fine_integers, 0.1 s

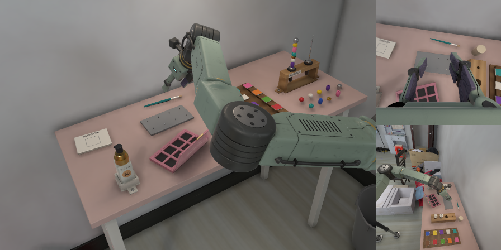R 817 202 158, 61 7 -79, 10 -99 0, 52. Base. Camera -4 620 728, 68 -38 -63, -53 -85 -7
81748,20180,15823,-29341,-1501,-10006,5208,0,0,0

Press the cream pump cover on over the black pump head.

84608,15248,14823,-29433,-1238,-9897,5208,-23,1,0
